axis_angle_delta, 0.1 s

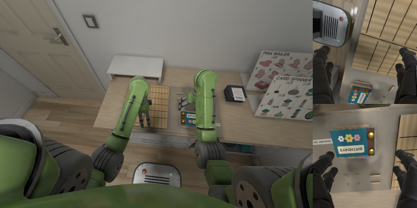R 481 -163 172, 0 0 -100, 5 100 0, 117, tips 18 -66 147, 18 67 147, -18 67 147, -18 -66 147. L 416 111 167, 0 0 -100, 97 26 0, 126, tips 18 74 147, 18 -75 147, -18 -74 147, -18 74 147. Base. Camera 100 7 819, 51 5 -86, 10 -99 0

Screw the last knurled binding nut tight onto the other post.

right position: 0.0 0.0 0.0; rotation: -0.24 0.96 -0.12 0.1; gripper: 12.6; thumb: 0.0 -0.7 0.0; index: 0.0 0.8 -0.1; middle: 0.0 0.8 -0.1; ring: 0.0 -0.8 -0.1
left position: 0.0 0.0 0.0; rotation: 0.05 -1.00 -0.01 0.1; thumb: 0.0 0.0 0.0; index: 0.0 0.0 0.0; middle: 0.0 0.0 0.0; ring: 0.0 0.0 0.0
base: 0.0 0.0 0.0
